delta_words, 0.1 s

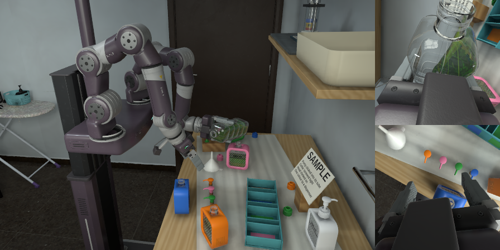R 4 557 948, 41 88 23, 50 0 -87, 94. L 165 504 1091, 93 8 -35, -13 99 -10, 72. Base. Camera 742, -1 40 92, 100 3 0

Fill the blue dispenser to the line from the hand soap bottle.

R left 35 down 6 near 36 tipnear 6 cw 3 tipleft 7 L left 19 down 4 near 47 cw 10 tipleft 1 close 9 B500500500
